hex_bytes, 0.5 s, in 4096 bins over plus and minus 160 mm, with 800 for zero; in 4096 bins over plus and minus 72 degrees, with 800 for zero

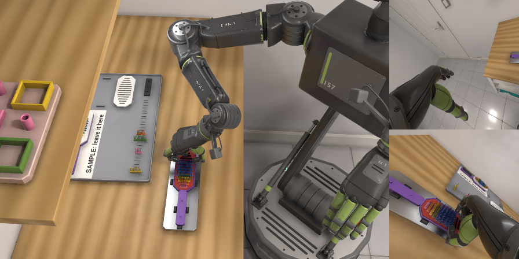R -39 1057 704, -1 100 -1, -100 -1 7, 23, tips 16 20 106, 16 73 108, 6 43 70, -10 41 62, -22 39 56. L 278 736 393, 0 100 0, 70 0 71, 96, tips 15 12 123, 21 -106 124, 4 -106 125, -13 -107 122, -28 -104 102. Base. Camera 1087, -1 79 61, 100 1 0

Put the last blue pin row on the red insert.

800800800800800800B177FE7D580D7FF85780680080080F8008008007FD80080C800800800800800800000800800800800800800800800800800800800800800800800800800
